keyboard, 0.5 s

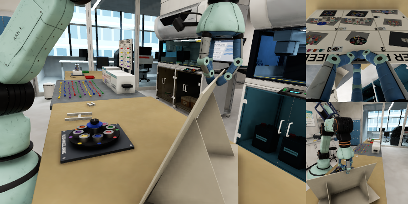R 137 53 401, 0 100 0, 82 0 58, 2, tips 0 -5 146, 7 3 146, -12 7 146. Base. Camera 328, 1 27 96, 100 -4 0

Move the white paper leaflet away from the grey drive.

> a52 r32 w24 x2 thumb 0 3 -2 index -4 -3 -3 middle 5 -3 -3
